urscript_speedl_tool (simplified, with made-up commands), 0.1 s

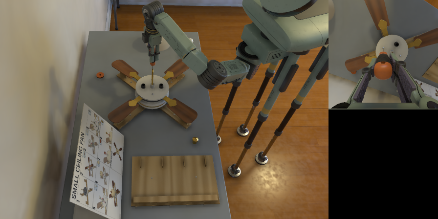R -8 989 1083, 0 100 0, 46 0 -89, 31. Base. Camera 2042, 4 79 61, 100 -5 0

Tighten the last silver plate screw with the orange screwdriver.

speedl(in_tool([-0.002, 0.009, -0.001, 0.00, 0.00, -2.21]), a=5)
rq_move(201)
set_base([0.000, 0.000, 0.00])
